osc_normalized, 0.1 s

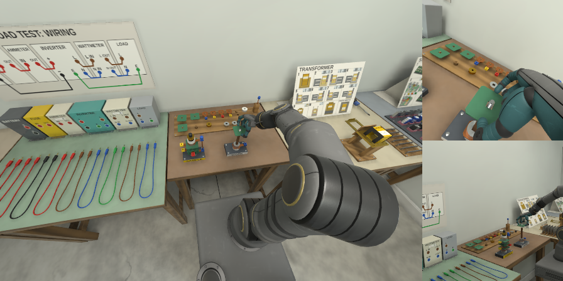R 407 -53 144, 1 39 -92, 100 -1 0, 32, tips 13 9 93, 13 70 93, 6 37 53. Base. Head -10 52. Camera 13 146 613, 61 -11 -79, -17 -99 0

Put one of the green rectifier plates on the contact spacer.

[0.000, 0.000, -0.042, 0.000, 0.000, 0.000, 0.58, 0.000, 0.000, 0.000, 0.000, 0.000, 0.000, 0.000, 0.000, 0.000, 0.000, 0.000, 0.000, 0.000, 0.000]
